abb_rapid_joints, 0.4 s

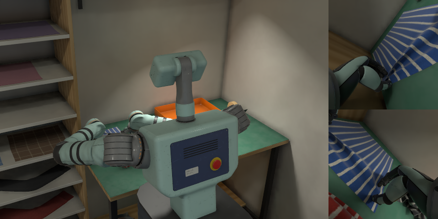R joints 63 17 -47 69 42 -88 84, 630 -33 12, 1 0 -100, 100 -7 1, 27, tips 12 11 104, 17 43 103, 3 59 105. L joints 65 40 -60 78 54 -76 79, 644 172 12, 1 9 -100, -100 -3 -2, 17, tips 13 -24 104, 17 -52 104, 3 -54 105. Torso joints 196. Base. Camera -885 624 1013, 78 -44 -44, -48 -87 2
T_ROB_R: MoveAbsJ [63.1,16.6,-46.9,69.4,42.3,-87.5,84.3], vmax, fine, tool0;
T_ROB_R: g_MoveTo 27.3;
T_ROB_R: Set_thumb [12.1,11.1,104.3];
T_ROB_R: Set_index [17.3,43.5,103.4];
T_ROB_R: Set_middle [3.5,58.6,104.5];
T_ROB_L: MoveAbsJ [65.4,39.8,-60.0,77.7,53.7,-75.8,79.3], vmax, fine, tool0;
T_ROB_L: g_MoveTo 16.8;
T_ROB_L: Set_thumb [12.7,-23.6,104.0];
T_ROB_L: Set_index [17.0,-51.6,104.3];
T_ROB_L: Set_middle [3.3,-54.5,104.6];
Set_torso [196.2];
Set_base [0.0,0.0,0.0];

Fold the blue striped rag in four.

T_ROB_R: MoveAbsJ [62.9,16.7,-47.2,69.0,41.4,-86.2,84.1], vmax, fine, tool0;
T_ROB_R: g_MoveTo 9.0;
T_ROB_R: Set_thumb [13.2,24.6,103.0];
T_ROB_R: Set_index [17.3,40.8,103.4];
T_ROB_R: Set_middle [3.5,54.9,104.2];
T_ROB_L: MoveAbsJ [65.1,39.5,-60.2,77.1,52.9,-75.0,79.1], vmax, fine, tool0;
T_ROB_L: g_MoveTo 5.8;
T_ROB_L: Set_thumb [13.6,-30.9,102.0];
T_ROB_L: Set_index [17.0,-48.7,103.3];
T_ROB_L: Set_middle [3.3,-51.6,103.8];
Set_base [0.1,0.0,0.0];
